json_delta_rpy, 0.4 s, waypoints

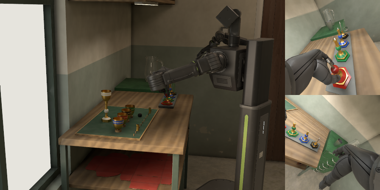R 441 -340 1029, 0 0 -100, 97 26 0, 81, tips 13 -10 103, 18 89 104, 3 90 105, -11 90 102, -24 88 86. L 472 60 840, -13 -26 -96, -90 44 0, 21, tips 13 -16 104, 13 -63 105, 6 -37 56, -8 -34 49, -18 -34 44. Base. Camera -925 1950 1394, 63 -74 -23, -76 -65 1

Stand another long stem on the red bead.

{"right": {"position": {"x": 0.0, "y": -0.1, "z": 0.0}, "thumb": {"thumb_x": -0.1, "thumb_y": 0.1, "thumb_z": 0.0}}, "left": {"position": {"x": 2.8, "y": 9.0, "z": 17.3}, "grip": 0.28, "thumb": {"thumb_x": 0.1, "thumb_y": 1.0, "thumb_z": 0.0}, "index": {"index_x": 0.0, "index_y": -0.7, "index_z": 0.0}, "middle": {"middle_x": 0.0, "middle_y": 0.0, "middle_z": 6.0}, "ring": {"ring_x": 0.0, "ring_y": 0.6, "ring_z": 5.3}, "little": {"little_x": -0.3, "little_y": 0.5, "little_z": 2.5}}, "base": {"forward": 0.0, "left": -0.2, "turn_left": 0.0}}
